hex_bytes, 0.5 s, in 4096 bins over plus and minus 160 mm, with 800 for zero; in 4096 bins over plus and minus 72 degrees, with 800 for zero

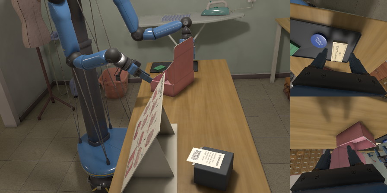R -43 617 1337, 73 67 12, -22 7 97, 52. L 218 687 1758, 0 97 -26, 99 -4 -15, 69. Base. Camera 749, -5 48 88, 100 10 0

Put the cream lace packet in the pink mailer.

80080080080080080072F7F28059DE82F8147FC44A800800800
